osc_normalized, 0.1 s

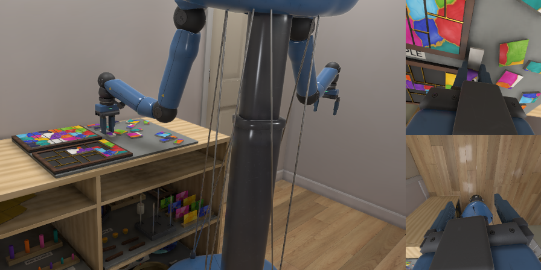R 403 -624 131, 0 0 -100, -78 -62 0, 94. L 365 503 52, 0 0 -100, 52 -85 0, 28. Base. Camera -1180 497 532, 92 -26 -30, -25 -97 6

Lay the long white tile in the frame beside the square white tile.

[0.000, 0.000, 0.000, 0.000, 0.000, 0.000, -1.00, -0.080, 0.029, 0.015, 0.001, -0.001, 0.237, 0.53, 0.000, 0.000, 0.000]
